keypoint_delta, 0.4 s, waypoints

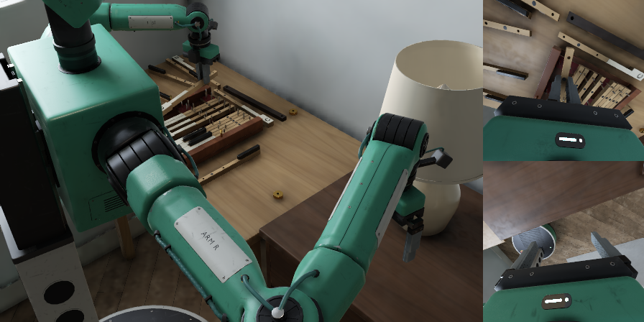R 217 765 762, 0 100 0, 49 0 -87, 110. L -170 940 1654, 0 100 1, 81 1 -58, 11. Base. Camera 1824, -3 61 79, 100 5 0

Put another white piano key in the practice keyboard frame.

R500500500 L483523471486500500511500495 B500500500
